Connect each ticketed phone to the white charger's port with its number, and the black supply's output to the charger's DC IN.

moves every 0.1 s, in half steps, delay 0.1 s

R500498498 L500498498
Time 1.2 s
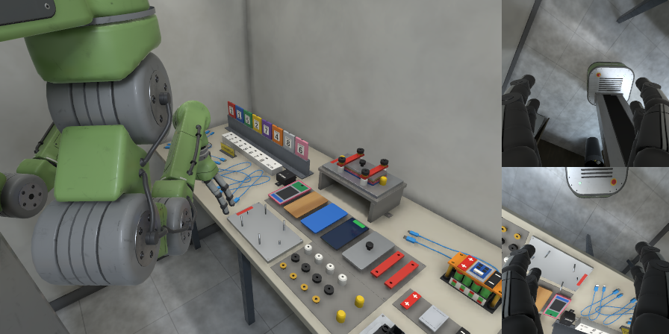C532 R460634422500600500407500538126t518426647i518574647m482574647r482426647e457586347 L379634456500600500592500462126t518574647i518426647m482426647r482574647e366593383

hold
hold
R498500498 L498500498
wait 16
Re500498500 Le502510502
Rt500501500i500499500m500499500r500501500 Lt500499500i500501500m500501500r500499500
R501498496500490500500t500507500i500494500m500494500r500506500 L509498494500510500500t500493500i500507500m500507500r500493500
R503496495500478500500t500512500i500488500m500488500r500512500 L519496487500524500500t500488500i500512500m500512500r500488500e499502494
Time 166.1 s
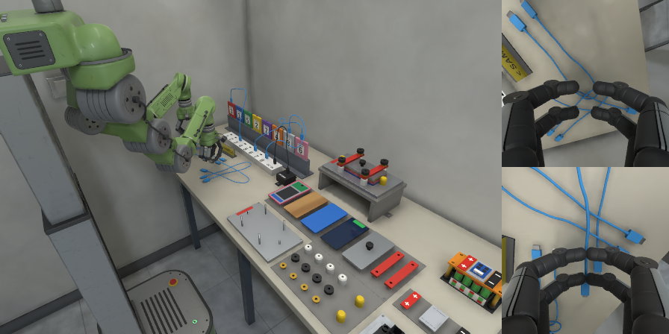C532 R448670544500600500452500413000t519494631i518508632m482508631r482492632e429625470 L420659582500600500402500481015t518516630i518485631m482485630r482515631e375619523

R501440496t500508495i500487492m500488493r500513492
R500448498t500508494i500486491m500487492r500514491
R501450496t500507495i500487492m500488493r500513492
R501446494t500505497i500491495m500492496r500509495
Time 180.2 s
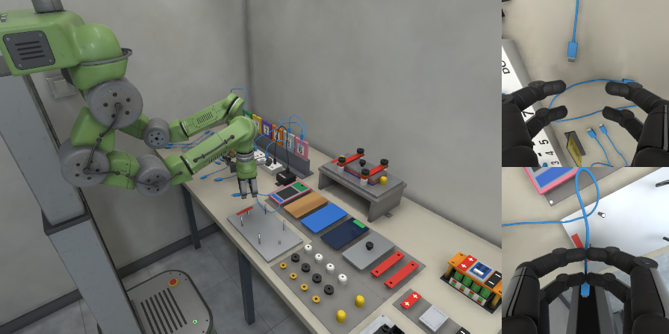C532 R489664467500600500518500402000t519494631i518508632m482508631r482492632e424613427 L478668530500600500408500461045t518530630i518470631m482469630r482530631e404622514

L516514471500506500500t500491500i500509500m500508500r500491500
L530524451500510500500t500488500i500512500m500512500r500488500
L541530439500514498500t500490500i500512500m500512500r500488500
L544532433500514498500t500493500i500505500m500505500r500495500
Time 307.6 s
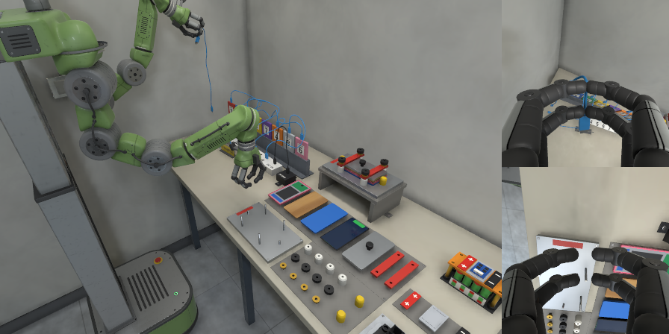C532 R490659477500600500572500569015t518485631i518515631m482515630r482485630e418620464 L442551620562564545574472439000t518507632i518495632m482492632r482507632e372578570

hold
hold
hold
hold
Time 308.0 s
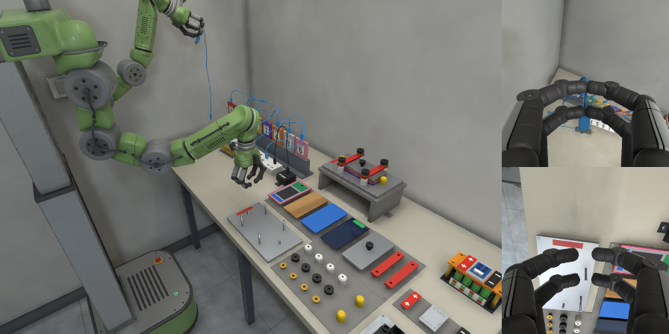C532 R490659477500600500572500569015t518485631i518515631m482515630r482485630e418620464 L442551620562564545574472439000t518507632i518495632m482492632r482507632e372578570

hold
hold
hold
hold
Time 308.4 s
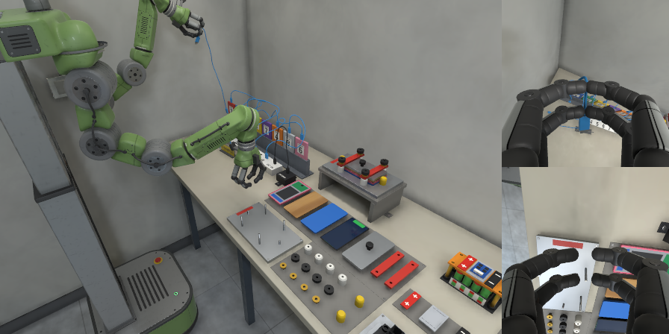C532 R490659477500600500572500569015t518485631i518515631m482515630r482485630e418620464 L442551620562564545574472439000t518507632i518495632m482492632r482507632e372578570

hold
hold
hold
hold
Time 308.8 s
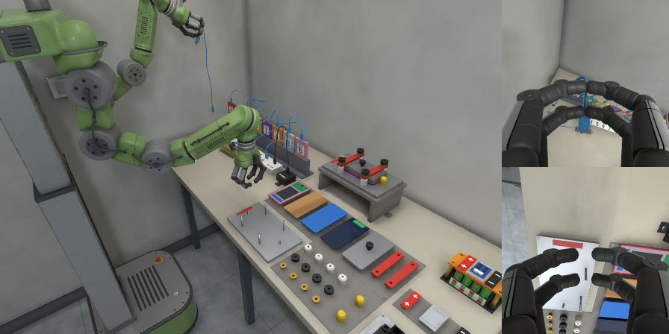C532 R490659477500600500572500569015t518485631i518515631m482515630r482485630e418620464 L442551620562564545574472439000t518507632i518495632m482492632r482507632e372578570

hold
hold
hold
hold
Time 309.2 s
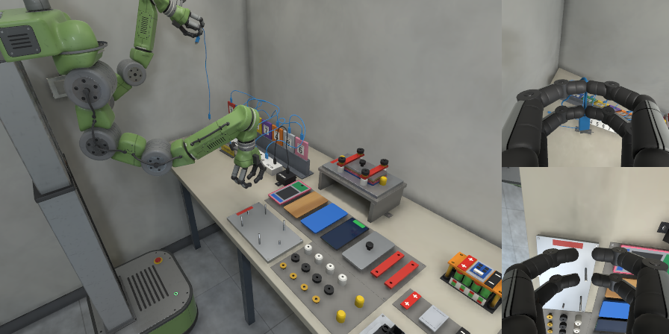C532 R490659477500600500572500569015t518485631i518515631m482515630r482485630e418620464 L442551620562564545574472439000t518507632i518495632m482492632r482507632e372578570

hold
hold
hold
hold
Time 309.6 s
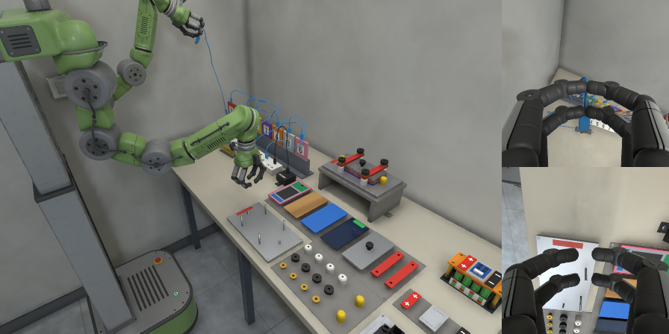C532 R490659477500600500572500569015t518485631i518515631m482515630r482485630e418620464 L442551620562564545574472439000t518507632i518495632m482492632r482507632e372578570

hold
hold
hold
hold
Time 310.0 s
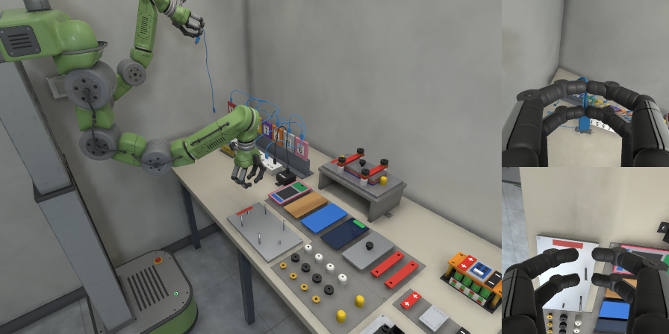C532 R490659477500600500572500569015t518485631i518515631m482515630r482485630e418620464 L442551620562564545574472439000t518507632i518495632m482492632r482507632e372578570

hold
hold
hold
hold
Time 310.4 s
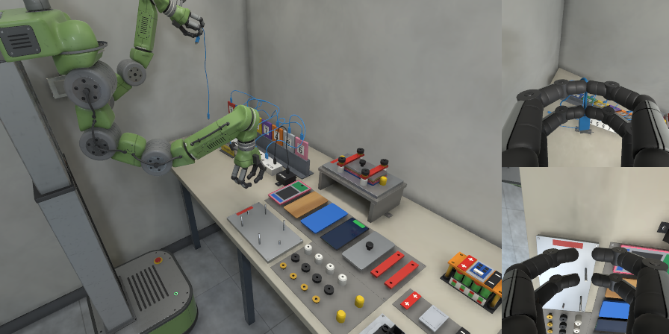C532 R490659477500600500572500569015t518485631i518515631m482515630r482485630e418620464 L442551620562564545574472439000t518507632i518495632m482492632r482507632e372578570

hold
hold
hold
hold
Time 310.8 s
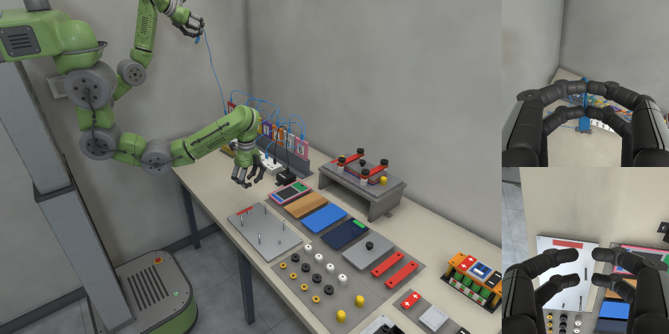C532 R490659477500600500572500569015t518485631i518515631m482515630r482485630e418620464 L442551620562564545574472439000t518507632i518495632m482492632r482507632e372578570

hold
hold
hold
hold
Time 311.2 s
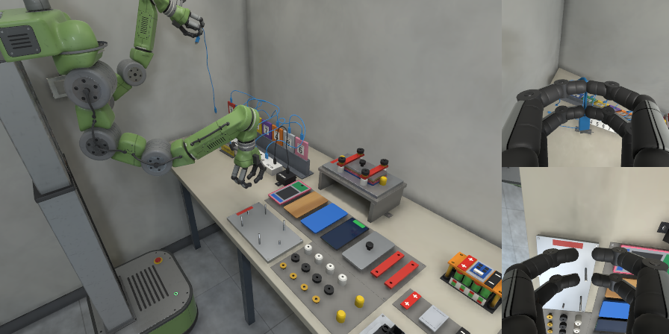C532 R490659477500600500572500569015t518485631i518515631m482515630r482485630e418620464 L442551620562564545574472439000t518507632i518495632m482492632r482507632e372578570

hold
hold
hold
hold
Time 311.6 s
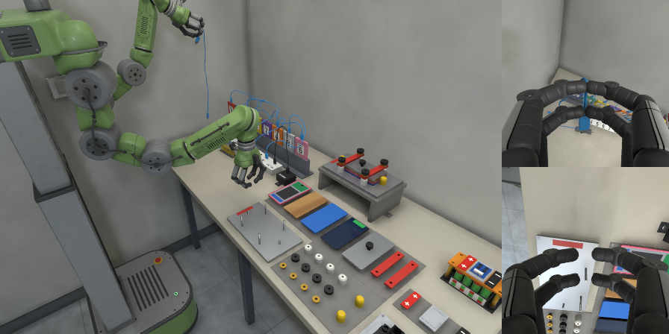C532 R490659477500600500572500569015t518485631i518515631m482515630r482485630e418620464 L442551620562564545574472439000t518507632i518495632m482492632r482507632e372578570

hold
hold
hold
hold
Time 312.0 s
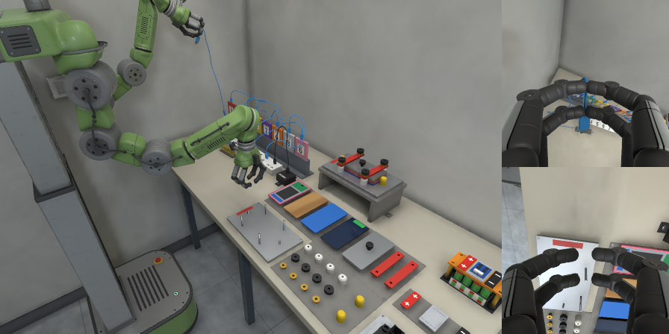C532 R490659477500600500572500569015t518485631i518515631m482515630r482485630e418620464 L442551620562564545574472439000t518507632i518495632m482492632r482507632e372578570

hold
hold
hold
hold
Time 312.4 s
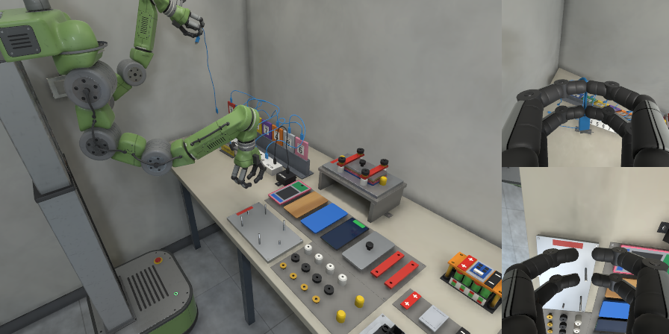C532 R490659477500600500572500569015t518485631i518515631m482515630r482485630e418620464 L442551620562564545574472439000t518507632i518495632m482492632r482507632e372578570

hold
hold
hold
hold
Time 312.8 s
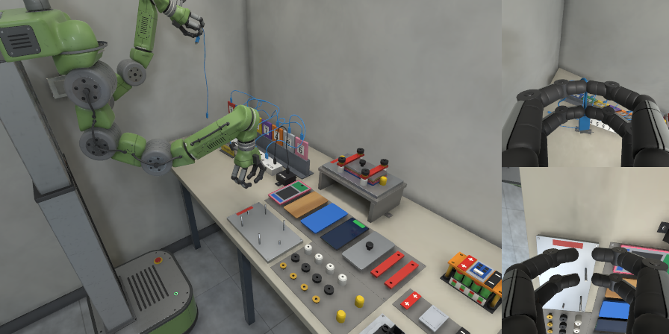C532 R490659477500600500572500569015t518485631i518515631m482515630r482485630e418620464 L442551620562564545574472439000t518507632i518495632m482492632r482507632e372578570

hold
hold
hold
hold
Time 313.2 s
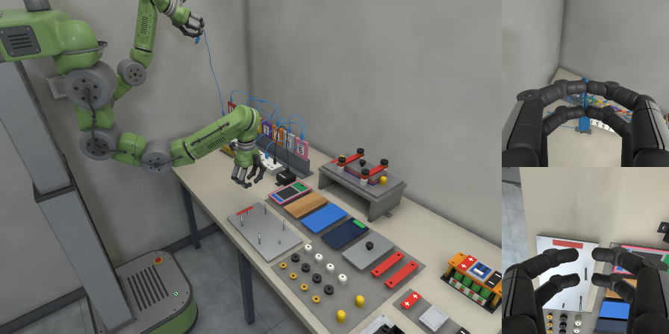C532 R490659477500600500572500569015t518485631i518515631m482515630r482485630e418620464 L442551620562564545574472439000t518507632i518495632m482492632r482507632e372578570

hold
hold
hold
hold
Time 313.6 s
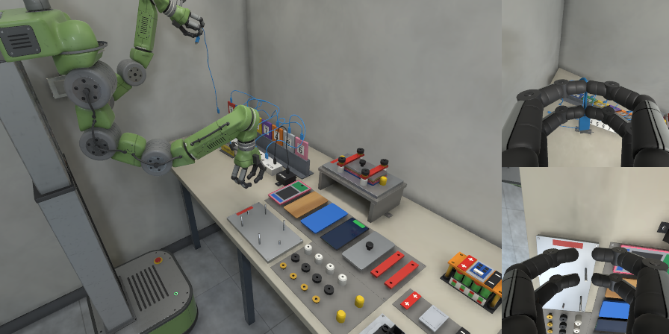C532 R490659477500600500572500569015t518485631i518515631m482515630r482485630e418620464 L442551620562564545574472439000t518507632i518495632m482492632r482507632e372578570

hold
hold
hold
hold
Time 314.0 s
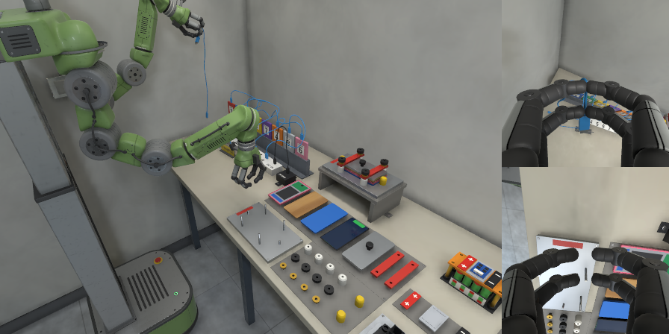C532 R490659477500600500572500569015t518485631i518515631m482515630r482485630e418620464 L442551620562564545574472439000t518507632i518495632m482492632r482507632e372578570

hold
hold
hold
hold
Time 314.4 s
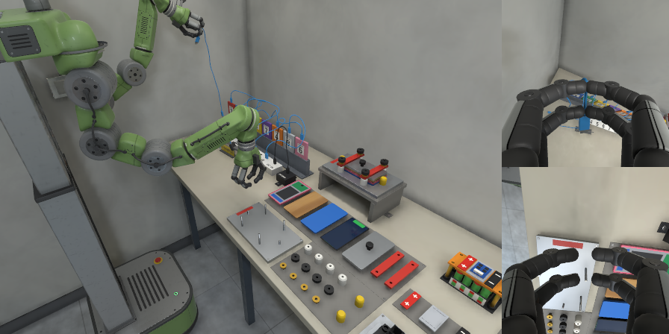C532 R490659477500600500572500569015t518485631i518515631m482515630r482485630e418620464 L442551620562564545574472439000t518507632i518495632m482492632r482507632e372578570

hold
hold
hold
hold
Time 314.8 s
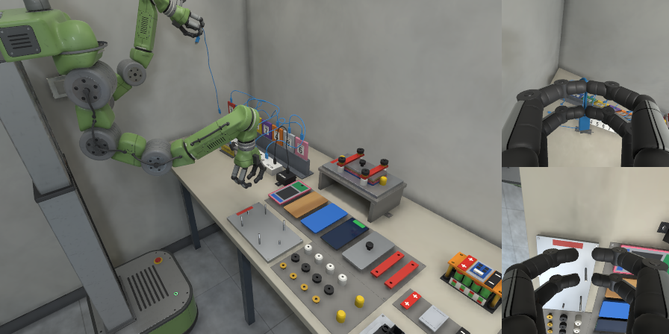C532 R490659477500600500572500569015t518485631i518515631m482515630r482485630e418620464 L442551620562564545574472439000t518507632i518495632m482492632r482507632e372578570

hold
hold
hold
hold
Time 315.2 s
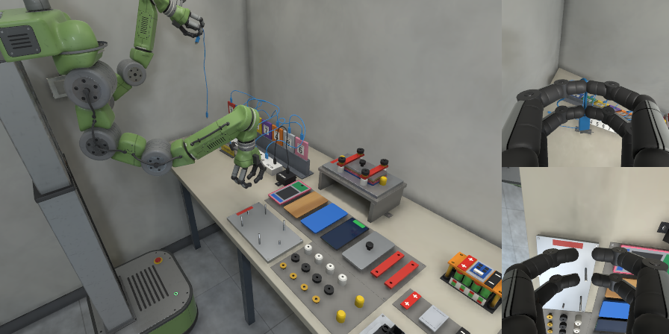C532 R490659477500600500572500569015t518485631i518515631m482515630r482485630e418620464 L442551620562564545574472439000t518507632i518495632m482492632r482507632e372578570

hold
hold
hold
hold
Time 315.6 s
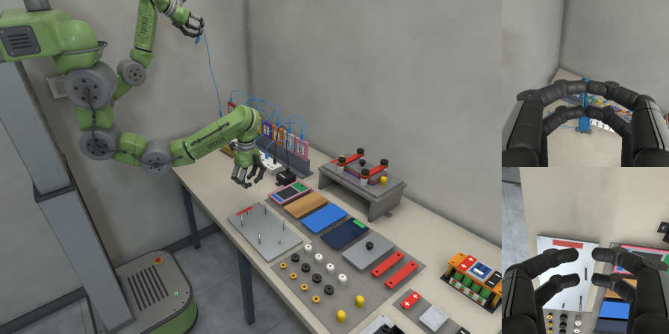C532 R490659477500600500572500569015t518485631i518515631m482515630r482485630e418620464 L442551620562564545574472439000t518507632i518495632m482492632r482507632e372578570

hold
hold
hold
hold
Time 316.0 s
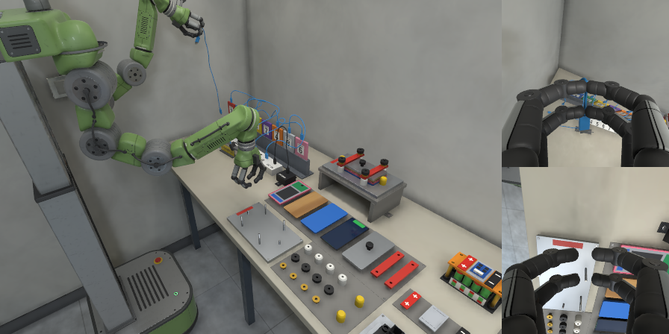C532 R490659477500600500572500569015t518485631i518515631m482515630r482485630e418620464 L442551620562564545574472439000t518507632i518495632m482492632r482507632e372578570

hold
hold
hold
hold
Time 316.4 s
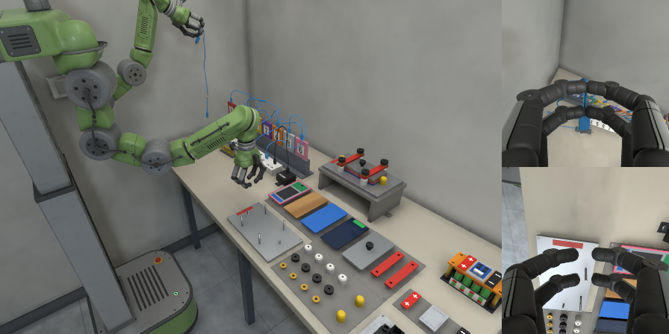C532 R490659477500600500572500569015t518485631i518515631m482515630r482485630e418620464 L442551620562564545574472439000t518507632i518495632m482492632r482507632e372578570

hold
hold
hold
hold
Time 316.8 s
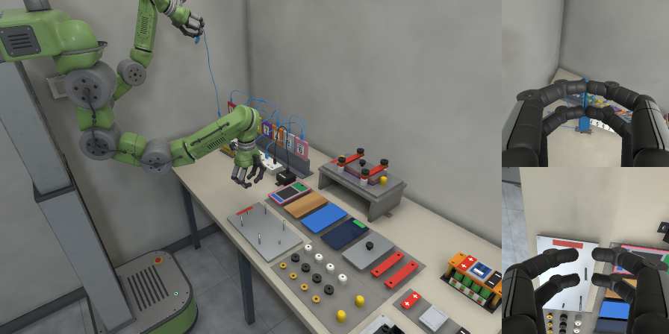C532 R490659477500600500572500569015t518485631i518515631m482515630r482485630e418620464 L442551620562564545574472439000t518507632i518495632m482492632r482507632e372578570

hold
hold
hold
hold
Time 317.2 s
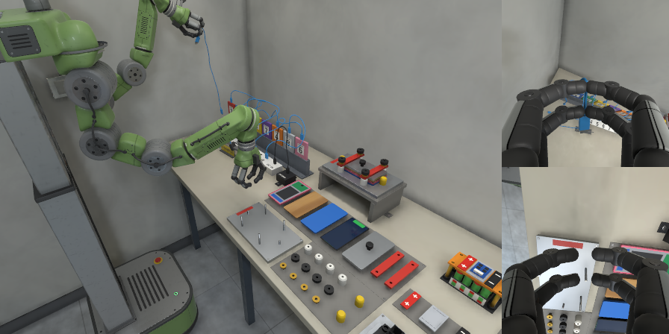C532 R490659477500600500572500569015t518485631i518515631m482515630r482485630e418620464 L442551620562564545574472439000t518507632i518495632m482492632r482507632e372578570

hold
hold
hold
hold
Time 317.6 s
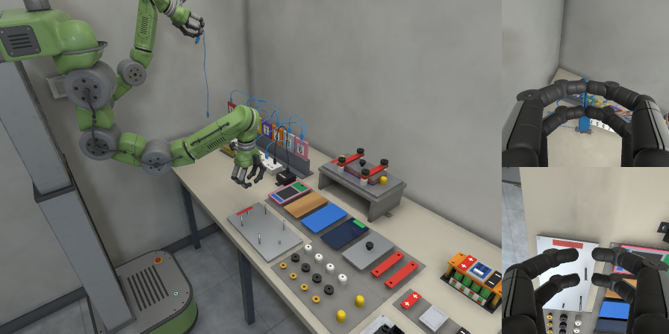C532 R490659477500600500572500569015t518485631i518515631m482515630r482485630e418620464 L442551620562564545574472439000t518507632i518495632m482492632r482507632e372578570

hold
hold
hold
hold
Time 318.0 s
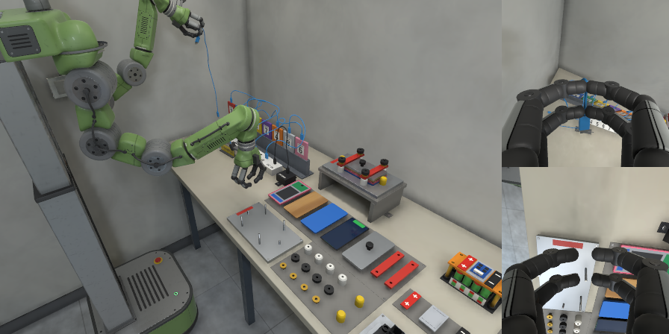C532 R490659477500600500572500569015t518485631i518515631m482515630r482485630e418620464 L442551620562564545574472439000t518507632i518495632m482492632r482507632e372578570

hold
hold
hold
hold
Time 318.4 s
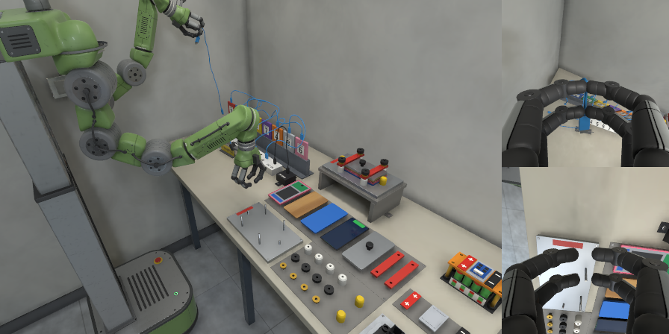C532 R490659477500600500572500569015t518485631i518515631m482515630r482485630e418620464 L442551620562564545574472439000t518507632i518495632m482492632r482507632e372578570

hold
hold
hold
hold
